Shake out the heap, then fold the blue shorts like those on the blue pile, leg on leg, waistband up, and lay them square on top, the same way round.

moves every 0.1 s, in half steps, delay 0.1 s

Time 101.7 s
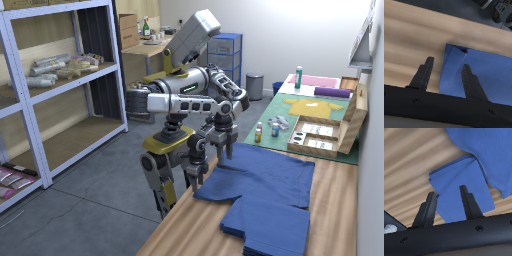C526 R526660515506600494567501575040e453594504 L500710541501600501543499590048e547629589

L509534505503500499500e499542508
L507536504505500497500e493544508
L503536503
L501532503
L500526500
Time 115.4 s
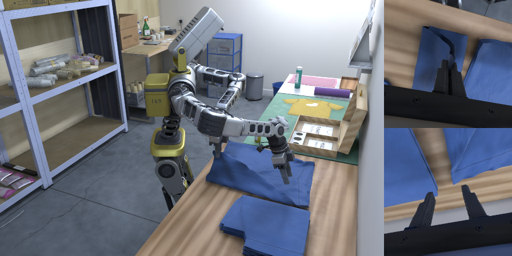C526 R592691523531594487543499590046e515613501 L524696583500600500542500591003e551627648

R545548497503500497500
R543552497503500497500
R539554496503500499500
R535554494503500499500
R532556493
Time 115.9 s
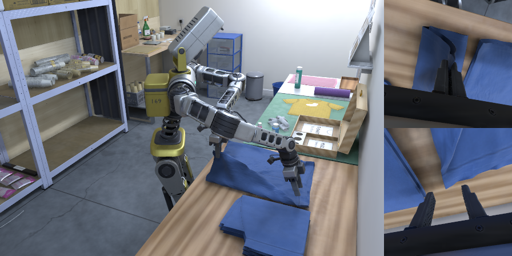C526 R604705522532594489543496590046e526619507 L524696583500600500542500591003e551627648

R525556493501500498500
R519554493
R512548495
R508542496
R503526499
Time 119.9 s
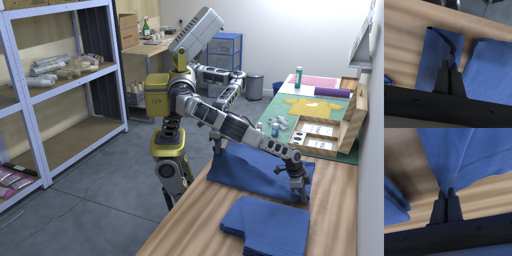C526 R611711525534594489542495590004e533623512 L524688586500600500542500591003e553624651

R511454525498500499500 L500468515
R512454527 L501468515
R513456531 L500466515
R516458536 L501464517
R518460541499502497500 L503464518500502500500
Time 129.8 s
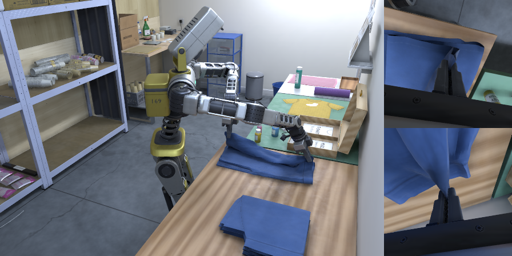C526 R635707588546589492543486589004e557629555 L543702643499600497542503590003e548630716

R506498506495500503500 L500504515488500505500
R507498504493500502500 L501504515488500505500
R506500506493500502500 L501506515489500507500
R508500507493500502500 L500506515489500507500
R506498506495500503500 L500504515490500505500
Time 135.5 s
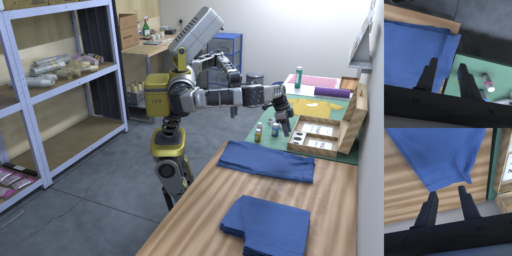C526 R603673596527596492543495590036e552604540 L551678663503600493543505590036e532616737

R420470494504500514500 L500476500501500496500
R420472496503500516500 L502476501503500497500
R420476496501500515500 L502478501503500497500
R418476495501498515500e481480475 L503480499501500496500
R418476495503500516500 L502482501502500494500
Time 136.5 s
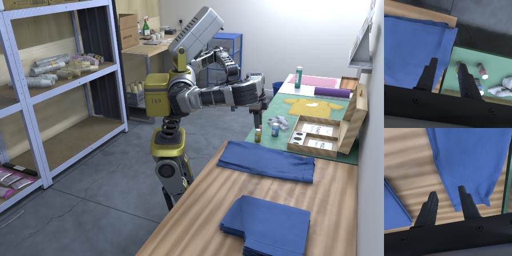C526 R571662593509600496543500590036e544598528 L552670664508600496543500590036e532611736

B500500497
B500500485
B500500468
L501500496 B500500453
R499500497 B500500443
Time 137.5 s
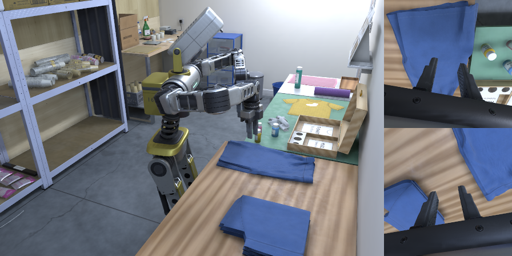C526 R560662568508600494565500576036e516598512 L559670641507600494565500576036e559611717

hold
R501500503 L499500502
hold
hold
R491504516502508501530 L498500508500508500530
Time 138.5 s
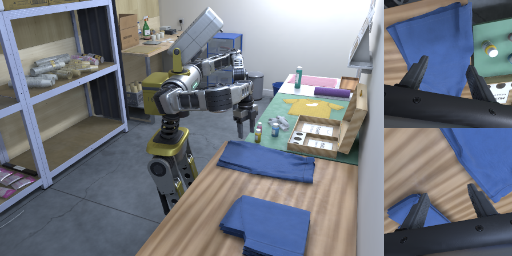C526 R553666580507600497580496560066e521598516 L557672647506599492580500560066e555613722

R470524547505526497500 L491516520501528498500
R470528547504528499500 L491520520501528498500
R472530548506530500500 L491524520501528498500
R472534548507532498500 L490526518501530498500
R470538547507532498500 L490530518501532498500
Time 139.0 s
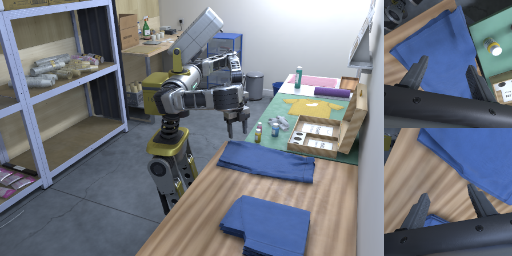C526 R546674592508600499592493538066e528601524 L555677651506599491592498538066e549616728

R473540544507532498500e527512534 L490532518501532498500
R476542543507532498500 L491534514501532498500
R478542541507534498500 L490538512501532498500
R479544540509534499500 L491538510501532498500
R480546536506532500500 L491538510501532498500
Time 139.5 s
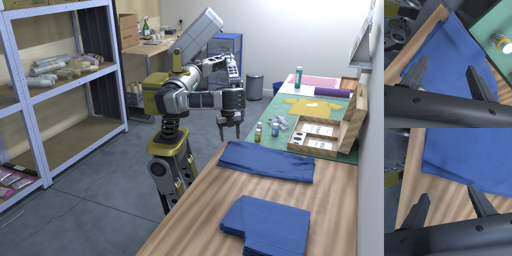C526 R539685604510599503599489507066e535607534 L552687655505599490600496508066e545620732

R483548533506530500500 L489540507501530498500
R487550529506530500500 L490542505501528498500e499508502
R487552527504528501500 L492544504499528497500e501506496
R488554525504526501500 L492548504499526497500e501512498
R489552522504524499500 L493550502499524497500
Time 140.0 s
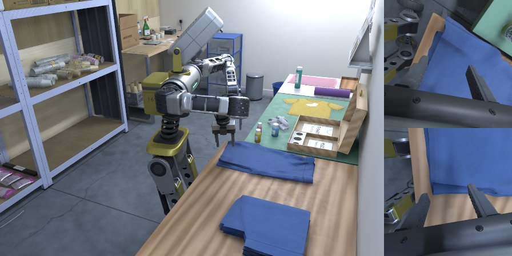C526 R535700612511599505597491479066e540619543 L550699657504599489598494480066e545623732

R492550518504524499500 L494552500501522498500
R493546515504522501500 L494548500501520498500
R494540513502518501500 L496542501498518499500
R498524508 L497524501
L500508500500502500500
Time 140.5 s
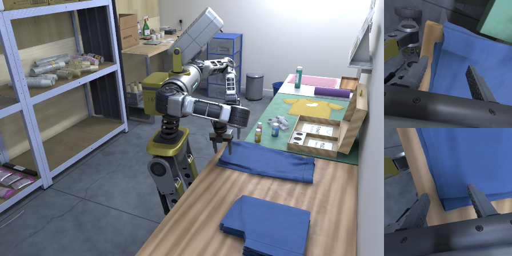C526 R533711616512599505592491462066e540630548 L548711657503599487593493464066e546628730

R500500500502500501500 L500500500
hold
hold
R500512500 L500512500
R501524498 L501524498
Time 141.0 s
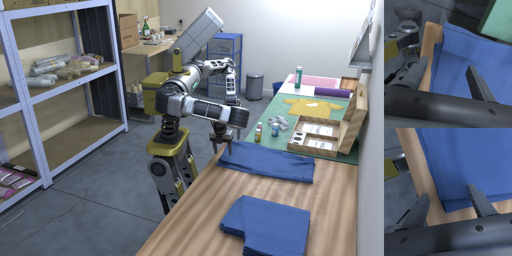C526 R533712616511599506592492462066e540631547 L548712657503599488593493464066e547628730

R501530498 L503532499
R503534499 L502534501
R501532498 L502532501
R500526500 L500526500
R500516500 L500514500501502498500
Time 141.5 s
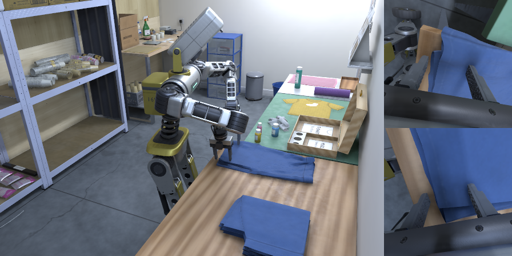C526 R533720616511599506592492462066e539636548 L549721657503599488593493464066e548632727

L500504500
L500500500500500500500
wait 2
R500502500 L500502500
R500506500
R502508501 L500504500
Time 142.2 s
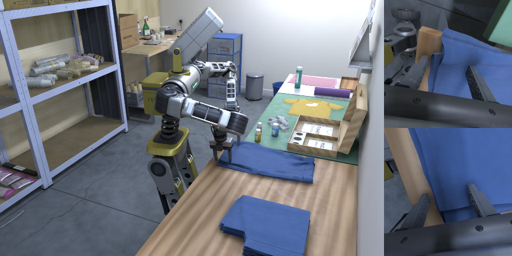C526 R533721616511599506592492462065e539636548 L549721657503599488593492464066e548633727

hold
hold
R500506500
R500506500499500497500 L500504500
hold
hold
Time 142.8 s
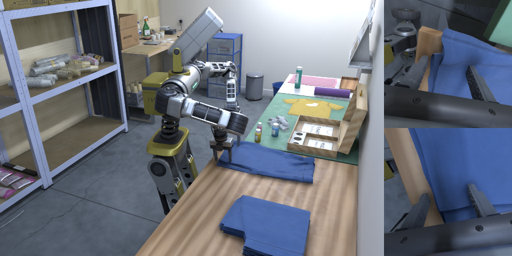C526 R533721616511599506592492463065e539636548 L549721657503599488593493464066e549633727

R500506500501500498460 L500504500498500499460
R500506500501500498460 L500504500498500499460
R504504499499502497460 L500502500500500500490
R500506500500500500490 L499504502502500501490
R498506499500500500490 L500504500500500500490
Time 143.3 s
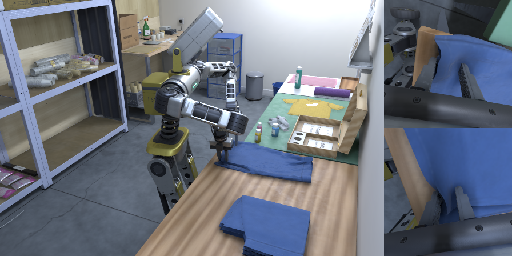C526 R534721616512599505592491462026e539637548 L549721657503599488593492463041e548633727

R498506499499500502490 L499504502499500502490
R498508499499500502491 L499504502499500502490
R500508500499500502491 L499506502502498501490
R499508497499500502494 L497506501502498501490
R497508497499500502495 L497506501501500503490
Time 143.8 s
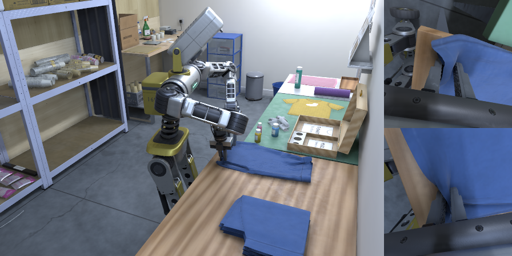C526 R534721616512599505592490462009e539636549 L549721656504599487593491464013e548633727

L499506502501500503493
L499506502499500502494
L499508502500500500495
L499506502502500501495
hold
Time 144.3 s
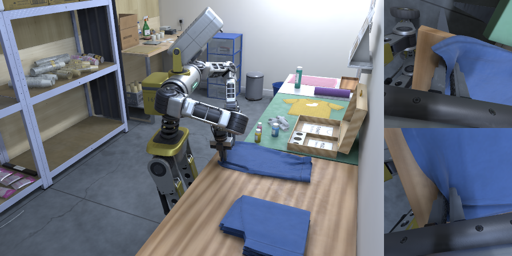C526 R534721616513599505592490462007e539636549 L549721657504599488593492463007e548633727

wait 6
L501504503
hold
hold
hold
R499490497 L504488501
R501472496 L507470498500498500500
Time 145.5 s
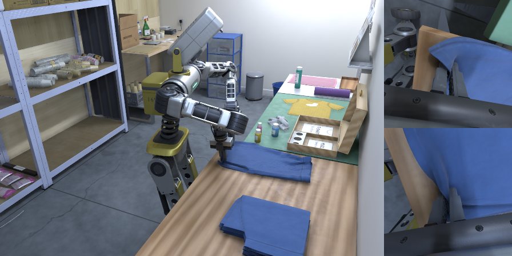C526 R534720616512599505592491462007e539636548 L549720657503599488593492463005e548632728

R506462495 L509460497500498500490
R508460494501500503500 L509458497
R510460495 L512458495
R514458494 L516460495
R519460491 L521460494
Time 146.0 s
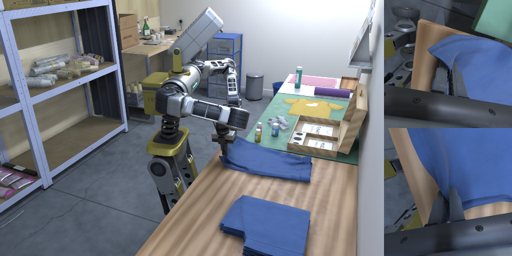C526 R537709615511599506592492462007e540628545 L552709655503599488593492464005e547627729

R524460491499500502500 L524458491499500502500
R526460489 L527458488501500503500
R530462486 L531460487
R534462486 L534460486
R536462486501500503500 L536458486
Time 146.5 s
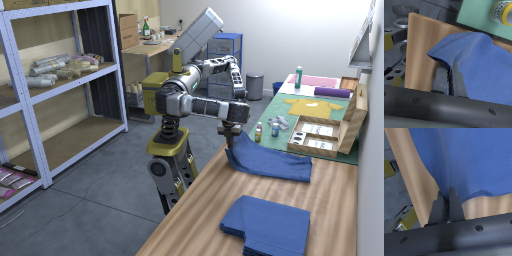C526 R545697611510599506592493462007e539620540 L561696652502599488593494464005e550623728

R536462486 L538458485501500503500
R534464486e495472490 L536462486e518476483
R520478490 L522476490e511482491
hold
hold
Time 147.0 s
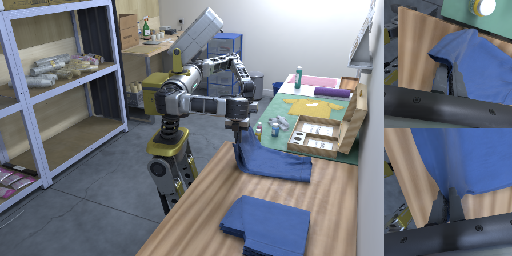C526 R551691609509599507592494462007e537616536 L567689649501599488593495464005e553619725

hold
R500502500
hold
R500502500
R500504500 L501502503
hold
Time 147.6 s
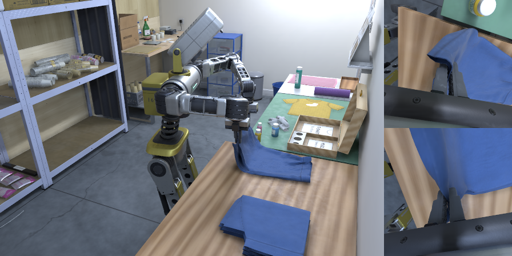C526 R551691609509599506592494462007e537616537 L567689649501599488593495464005e553619725

L500500500
hold
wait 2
R519488493 L519490493
R538478485 L538482485
R544478480 L546480479
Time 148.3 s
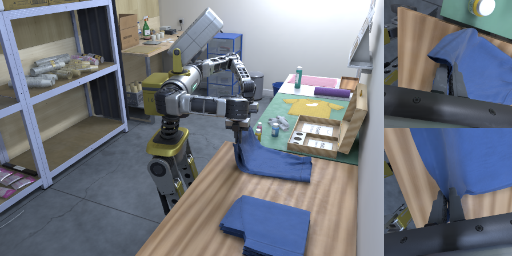C526 R554690608509599506592494462007e537615536 L570688648501599488593495464005e555618723

R543480482 L546482479
R545482483500498500500 L546486481501500498500
R548486482 L546488481
R548492482 L548494482
R548496482 L550498480
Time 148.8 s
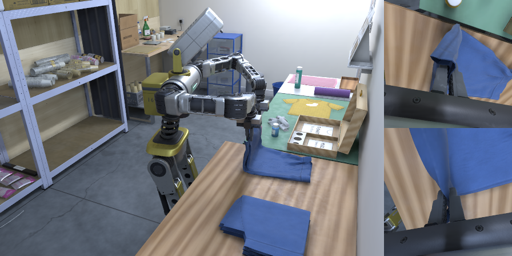C526 R568685602509599506593494463007e536614534 L584684642501599489593495464005e560617716

R548504480 L551506478
R551510478 L551512478499500497500e518498468
R553516479 L551518478
R550522480 L553520479
R550526480 L550526480
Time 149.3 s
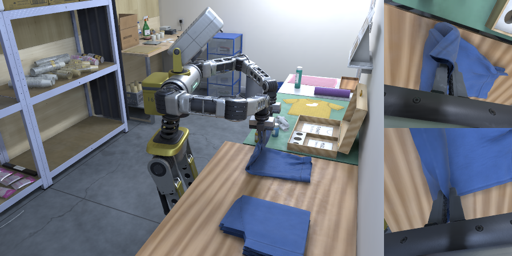C526 R582688596508599506593495463007e537617536 L598688636502599488593494464005e566618706

R550528480 L550528480499500497500
R548532482 L548532482
R543534482 L545534483
R541534482 L541534482501500498500
R538536485 L539536483
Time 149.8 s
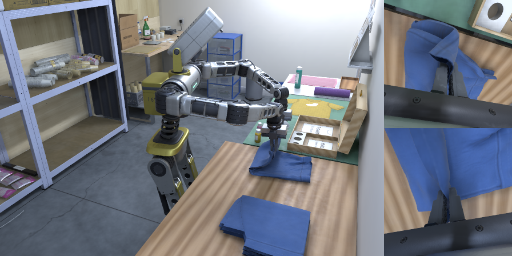C526 R595697591508599506593495463007e539624541 L611696631503599488593493464005e569624695

R534536486 L536536486499500497500
R531536487 L533536487
R529536488 L529538488
R528536490 L526538489501500498500
R526536491 L526538489
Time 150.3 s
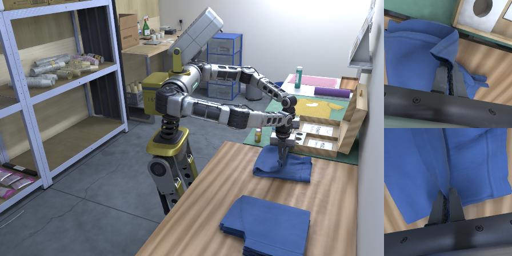C526 R603706588508599506593495463007e540631548 L619706628503599487593492464005e571631685

R524538491 L524538491499500497500
R524538491 L524538491
R521534492 L521536492
R514520496 L513522493
R505508497 L505506497501500498500
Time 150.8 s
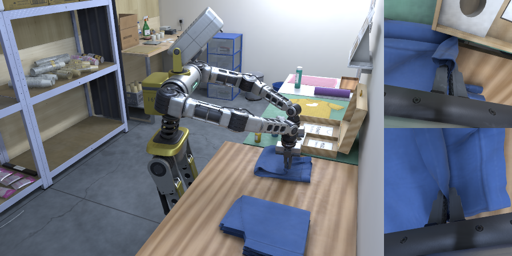C526 R609716586508599506593495463007e541638558 L625716626504599487593491464005e570638675

hold
hold
hold
hold
R500498500
R500496500
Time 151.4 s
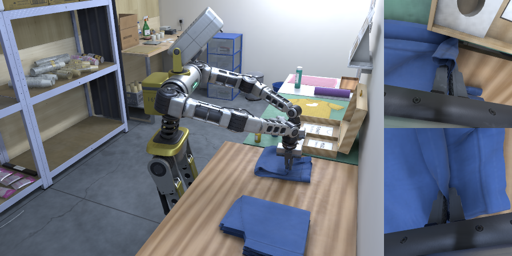C526 R609716585509599506593494463007e541638558 L626716625505599487593491464005e570638675

hold
hold
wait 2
R500502500502500501533 L500500500500500500535
hold
hold
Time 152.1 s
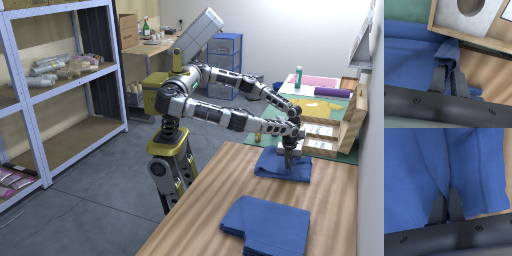C526 R609716585508599507593495463037e540638558 L626716625505599487593491464040e570638675

hold
hold
hold
R505500497499500497500 L503500499
R518500491497500495500 L518500491497498495500
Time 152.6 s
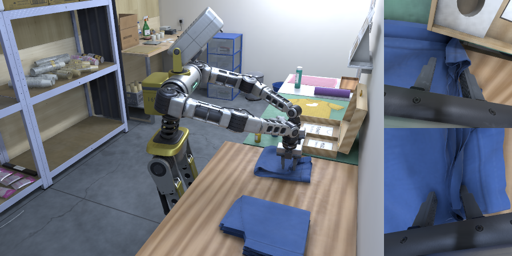C526 R610716585509599507593494463040e541638558 L626716625505599487593491464040e570638675

R530498484497502491500 L528498484496498492500
R533492483495502488500 L531492481495500490500
R529482482495502488500 L527482481495498490500
R520468483497502491500 L519468485e505480491
R513456485496500492500 L512456489499500497500e506470500
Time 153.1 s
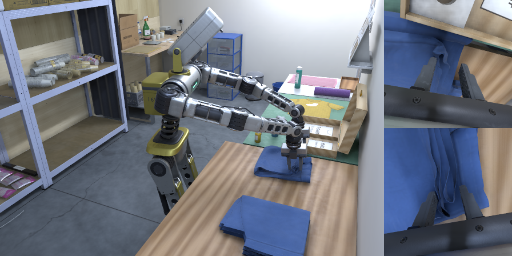C526 R617712581518598503591484462040e541636559 L633712621512598483592483466040e570637670

R501448490497500495500 L502446492499500497500
R491442495497500495500 L492440499499500497500
R479440502499500497500 L479440506500500500500
R466442508501500503500 L469444511501500503500
R457448511503500505500 L459448516503500505500
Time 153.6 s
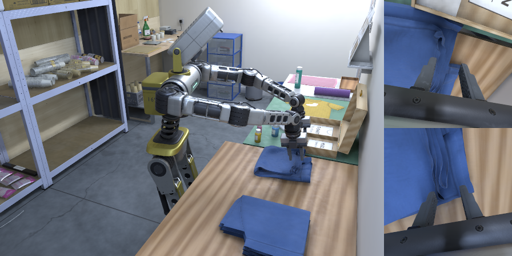C526 R613697580522598501591481462040e540625545 L630697621513598483592482466040e572627680

R451454516503500505500 L452454520
R445462520503500505500e487464467 L448462524501502504500e496468553
R443468522503500505500 L444470524503502505500
R443478520 L442480524503500505500
R443488520501500504500 L443488522501500504500
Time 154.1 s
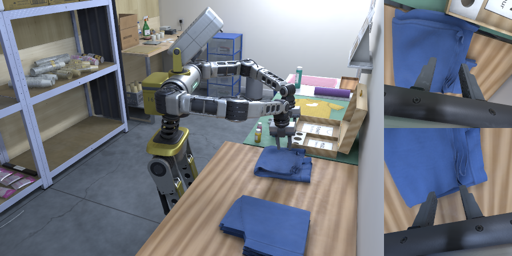C526 R598687585518598503591484462040e537616535 L615687627510598485593486465040e570619694

R443496522501498504500 L445496522
R443502522 L443500522501500503500
R443506520501500503500 L443506520
R450508520 L448508517501500504500e489494528
R471506512501500503500 L469506511
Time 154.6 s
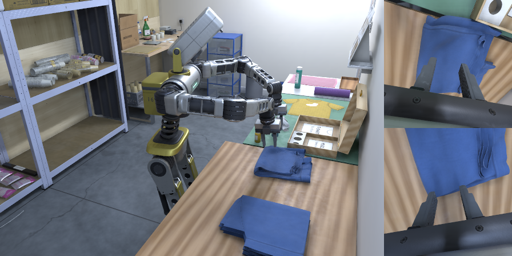C526 R583687591516599504592487462040e535614531 L599687633507599486593488465040e566618705

hold
hold
R500500500
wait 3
R499500502
hold
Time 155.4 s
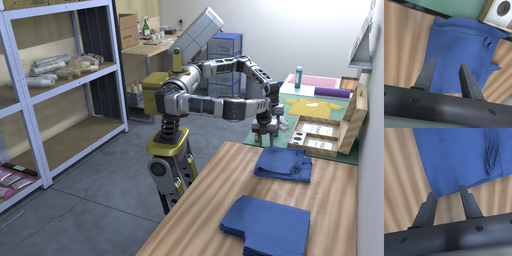C526 R582687592515599505592488462040e535614531 L598687633507599486593489465040e566618706

hold
R498502499500500500532 L498504499500500500532
R492514499 L494516500
R483530501497500501500 L489532501503502499500
R479542502 L485542501
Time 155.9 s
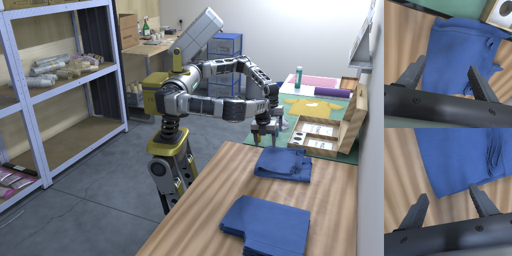C526 R579692592515599504592488462072e535616531 L597692633507599487593489464072e566620705

R480548502499500502500e503516503 L485548501502500501500
R483552501499500502500 L487554502502500501500
R485556500497500501500 L489556501
R492558499 L494558500502500501500
R497558501 L498558499
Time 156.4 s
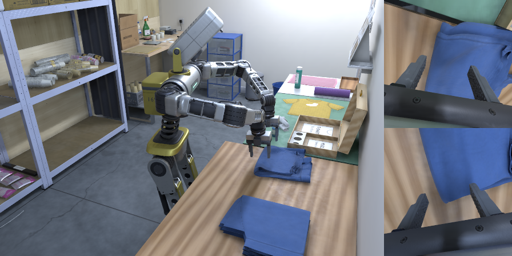C526 R575707592513599502592488462072e535623533 L594707634506599488593490464072e566626703

R500556500 L501556498e503524484
R503552499 L502552501e503520484
R504546499 L503546499
R504538501 L503538499
R503522499 L503520499
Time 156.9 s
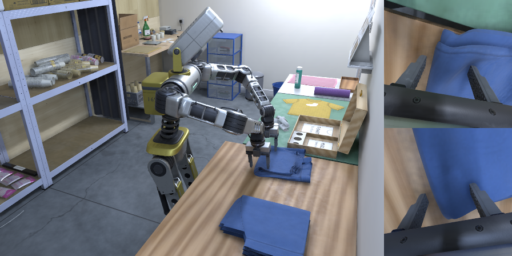C526 R576719592513599502592489463072e536631536 L594719633506599488593490464072e567633700

L500506500
hold
R500502500
R500502500
hold
L503498499
hold
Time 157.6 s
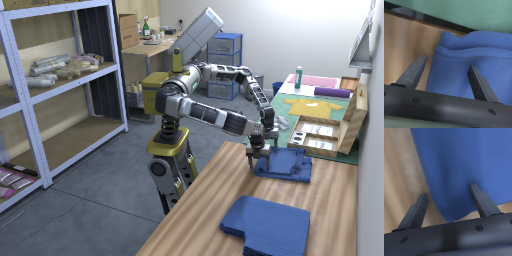C526 R576720592514599502592488463072e536631536 L594720633507599488593490464072e567633699

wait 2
R500502500
R500504500 L500504500
R500508500
R502508501 L500504500
R502508501
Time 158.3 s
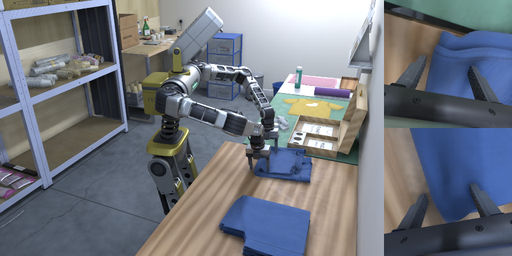C526 R576721592514599502592488462072e536632536 L595720633507599488593490464072e567633699

R502508501 L501504498
hold
R502506501500500500500 L500504500
L500504500
hold
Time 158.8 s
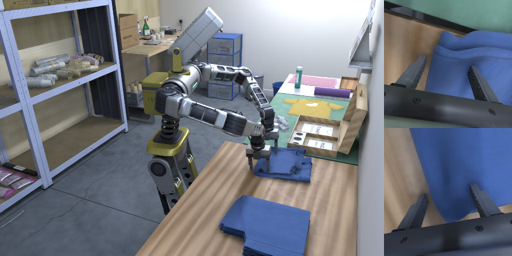C526 R576721592513599502592489462072e536632537 L595721633507599488593489464072e567634699

hold
R507506498500500500460 L505504497500500500460
R516504495500500500460 L514502494500500500460
R521504492501500498460 L521502492500500500460
R517504493500500500490 L519504493502502501490
R518506491500500500490 L518506495501500503490
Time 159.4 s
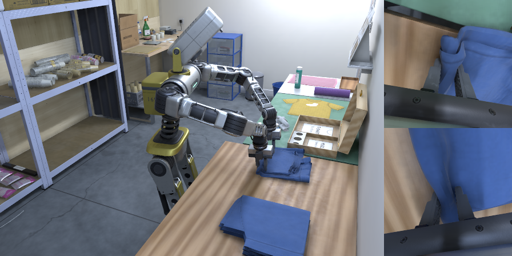C526 R580720591513599502592489462025e536632537 L598720631507599488592489463023e567634696

R518506491500500500490 L518506495501500503490
R515506492500500500490 L511508497502500501492
R508508496499500502492 L506508500500500500492
R503506499499500502492 L504506501500500500492
R501508498500500500494 L501508503502500501493
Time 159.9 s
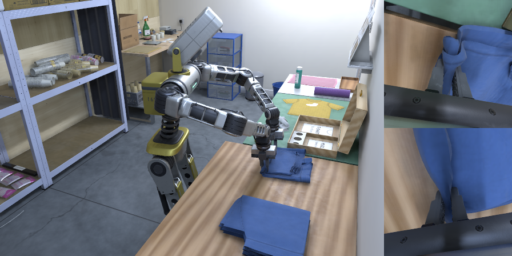C526 R582720590513599503592489463012e536632538 L601720630507599488592489464015e568634695

R501508496500500500494 L501508503502500501493
R501508496499500502495 L501510503500500500493
hold
R501508498
hold
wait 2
